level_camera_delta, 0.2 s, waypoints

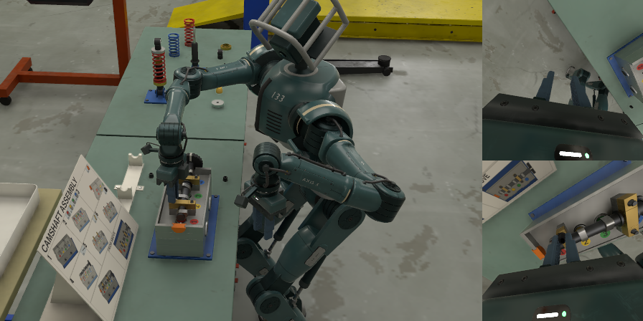R -172 1074 1441, 0 100 0, 30 0 95, 12. L 73 987 1196, 0 100 0, -57 0 82, 33. Base. Camera 1229, 1 55 84, 100 -2 0

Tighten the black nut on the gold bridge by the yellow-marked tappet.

R498500501499556501488 L500500500 B500500500
